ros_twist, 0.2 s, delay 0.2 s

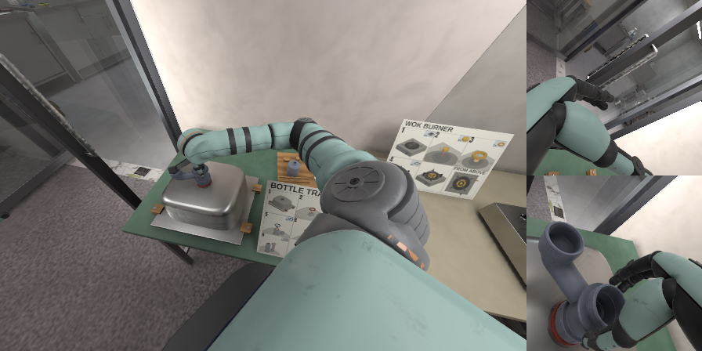R 520 -209 223, 0 0 -100, 95 -31 0, 59, tips 12 3 104, 18 75 106, 3 75 105. L 481 150 432, 43 -90 10, -88 -39 27, 81, tips 13 10 103, 18 -89 104, 3 -89 105. Base. Head -46 49. Camera 74 -55 708, 42 -47 -78, -72 -70 4

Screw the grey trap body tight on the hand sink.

right_twist: {linear: {x: -0.008, y: -0.001, z: -0.003}, angular: {x: 0.00, y: 0.03, z: 2.08}}
right_gripper: {position: 0.058}
right_thumb: {thumb_x: 0.000, thumb_y: 0.000, thumb_z: 0.000}
right_index: {index_x: 0.000, index_y: 0.000, index_z: 0.000}
right_middle: {middle_x: 0.000, middle_y: 0.000, middle_z: 0.000}
left_twist: {linear: {x: -0.001, y: -0.002, z: 0.001}, angular: {x: 0.00, y: 0.00, z: 0.00}}
left_gripper: {position: 0.081}
left_thumb: {thumb_x: 0.000, thumb_y: 0.000, thumb_z: 0.000}
left_index: {index_x: 0.000, index_y: 0.000, index_z: 0.000}
left_middle: {middle_x: 0.000, middle_y: 0.000, middle_z: 0.000}
cmd_vel: {linear: {x: 0.000, y: 0.000}, angular: {z: 0.00}}
head: {pan: 0.00, tilt: 0.00}
